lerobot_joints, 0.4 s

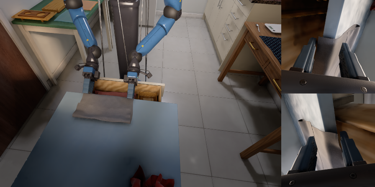R joints -36 -24 91 -69 -32 -4, 406 -119 123, 86 1 -50, -50 0 -86, 44. L joints -39 -22 89 -71 -36 -1, 406 107 116, 87 1 -50, 50 0 87, 44. Torso joints 756. Base. Camera 892 199 727, -65 -5 -76, -11 99 3
{"right_j1.pos": -35.6, "right_j2.pos": -24.1, "right_j3.pos": 91.2, "right_j4.pos": -69.3, "right_j5.pos": -32.2, "right_j6.pos": -4.5, "right_grip.pos": 47, "left_j1.pos": -39.5, "left_j2.pos": -22.3, "left_j3.pos": 88.7, "left_j4.pos": -71.1, "left_j5.pos": -36.0, "left_j6.pos": -0.6, "left_grip.pos": 47, "t1.pos": 756.0, "forward.pos": 0.0, "left.pos": 0.0, "turn_left.pos": 0.0}

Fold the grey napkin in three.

{"right_j1.pos": -36.5, "right_j2.pos": -24.8, "right_j3.pos": 91.8, "right_j4.pos": -69.4, "right_j5.pos": -33.0, "right_j6.pos": -4.0, "right_grip.pos": 34, "left_j1.pos": -40.8, "left_j2.pos": -23.2, "left_j3.pos": 90.1, "left_j4.pos": -70.5, "left_j5.pos": -37.3, "left_j6.pos": -0.6, "left_grip.pos": 34, "t1.pos": 756.0, "forward.pos": 0.0, "left.pos": 0.0, "turn_left.pos": 0.0}
